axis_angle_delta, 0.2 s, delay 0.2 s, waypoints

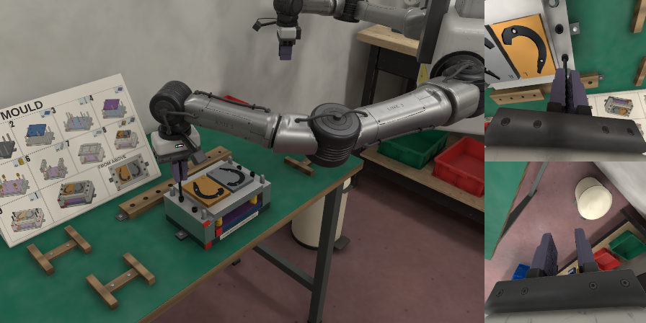R 523 -213 187, 0 1 -100, 27 -96 -1, 28. L 643 510 164, -1 1 -100, 79 61 -1, 6. Base. Camera 312 1279 754, 19 -80 -56, -97 -24 1

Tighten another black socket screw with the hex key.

right position: 0.1 0.0 0.0
left position: 0.0 0.0 -0.6; rotation: -0.38 -0.62 -0.69 0.8; gripper: 0.0
base: 0.0 0.0 0.0
